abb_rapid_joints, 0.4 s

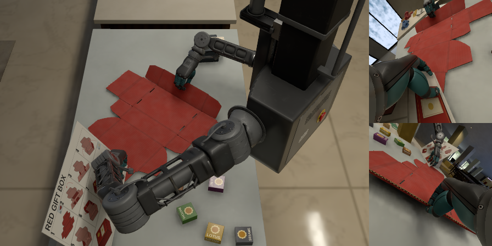R joints 28 24 -24 75 79 -81 -78, 535 -149 54, 1 21 -98, -2 98 21, 0, tips 15 38 123, 18 52 118, 5 54 116, -9 51 113. L joints 66 77 -102 104 104 -26 -45, 441 332 39, 0 1 -100, -58 81 1, 50, tips 21 -22 124, 21 -79 126, 2 -95 126, -11 -90 121. Torso joints 387. Base. Camera -321 872 1416, 41 -49 -77, -76 -65 1
T_ROB_R: MoveAbsJ [28.1,24.0,-24.4,75.0,79.2,-81.5,-78.3], vmax, fine, tool0;
T_ROB_R: g_MoveTo 0.0;
T_ROB_R: Set_thumb [15.1,38.2,123.2];
T_ROB_R: Set_index [18.0,52.3,118.4];
T_ROB_R: Set_middle [5.1,53.6,116.0];
T_ROB_R: Set_ring [-8.9,51.3,112.8];
T_ROB_L: MoveAbsJ [65.7,76.7,-101.9,104.2,104.0,-25.8,-45.3], vmax, fine, tool0;
T_ROB_L: g_MoveTo 49.9;
T_ROB_L: Set_thumb [21.3,-22.2,123.9];
T_ROB_L: Set_index [21.0,-79.2,125.6];
T_ROB_L: Set_middle [2.5,-95.0,125.6];
T_ROB_L: Set_ring [-10.8,-89.9,120.6];
Set_torso [386.7];
Set_base [0.0,0.0,0.0];

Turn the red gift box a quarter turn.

T_ROB_R: MoveAbsJ [28.3,25.1,-24.3,75.5,77.8,-81.5,-76.8], vmax, fine, tool0;
T_ROB_R: Set_thumb [19.4,64.3,111.3];
T_ROB_R: Set_index [20.3,37.3,110.4];
T_ROB_R: Set_middle [5.2,40.6,108.2];
T_ROB_R: Set_ring [-10.8,39.8,105.7];
T_ROB_L: MoveAbsJ [65.0,77.5,-101.8,103.7,105.9,-25.1,-46.9], vmax, fine, tool0;
T_ROB_L: g_MoveTo 31.7;
T_ROB_L: Set_thumb [16.4,-26.5,122.8];
T_ROB_L: Set_index [21.2,-73.4,124.6];
T_ROB_L: Set_middle [4.4,-83.2,124.6];
T_ROB_L: Set_ring [-12.5,-89.4,121.8];
